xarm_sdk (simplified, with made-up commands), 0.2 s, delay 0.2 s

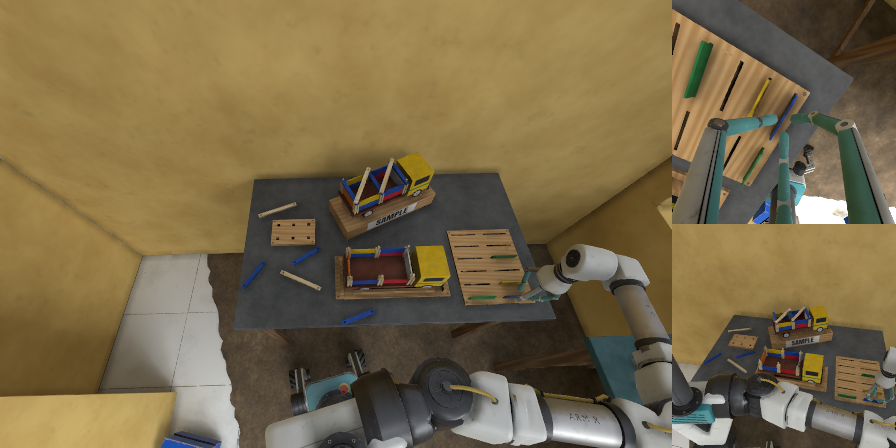R 202 -704 849, 0 0 -100, -97 23 0, 23, tips 0 -18 199, 15 9 199, -16 9 199. Base. Camera 101 -30 1811, 48 -12 -87, -26 -97 -1
arm.set_servo_cartesian([202.3, -703.9, 849.5, 180.0, -0.1, -103.3])
arm.set_gripper_position(112)
arm.move_thumb(0.0, -18.0, 199.4)
arm.move_index(15.4, 8.8, 199.4)
arm.move_middle(-15.6, 9.0, 199.2)
base.move(0.0, 0.0, 0.0)

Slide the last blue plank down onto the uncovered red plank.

arm.set_servo_cartesian([202.2, -703.9, 835.2, 180.0, -0.1, -103.3])
arm.set_gripper_position(113)
arm.move_thumb(0.0, -18.2, 199.4)
arm.move_index(15.1, 9.0, 199.3)
arm.move_middle(-15.8, 9.4, 199.2)
base.move(0.0, 0.1, 0.0)
